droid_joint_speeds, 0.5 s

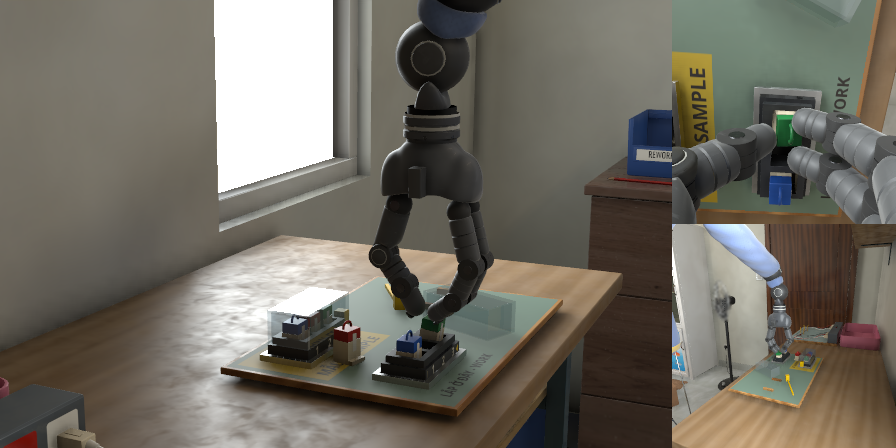R joints 113 -1 -112 94 -66 22 13, 686 210 82, -1 0 -100, -99 14 1, 9, tips 0 -17 176, 15 15 177, -15 14 177. Torso joints 546. Camera 448 1283 406, 30 -93 -21, -95 -31 0

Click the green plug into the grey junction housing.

[-0.01, 0.00, 0.00, 0.00, 0.00, -0.01, 0.00, 0.90, 0.000, 0.000, 0.000, 0.000, 0.004, 0.005, 0.000, 0.009, 0.004, -0.001]
